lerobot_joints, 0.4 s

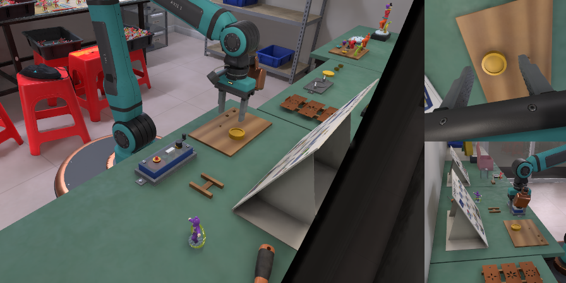R joints 14 -15 122 -1 73 -85, 477 -103 102, 0 -1 -100, -95 32 0, 64. Camera 668 -917 570, -24 79 -57, 94 33 6
{"j1.pos": 13.6, "j2.pos": -15.0, "j3.pos": 122.2, "j4.pos": -0.6, "j5.pos": 72.7, "j6.pos": -84.5, "grip.pos": 58}

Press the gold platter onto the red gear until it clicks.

{"j1.pos": 10.0, "j2.pos": -12.6, "j3.pos": 124.8, "j4.pos": 0.1, "j5.pos": 67.5, "j6.pos": -81.5, "grip.pos": 58}
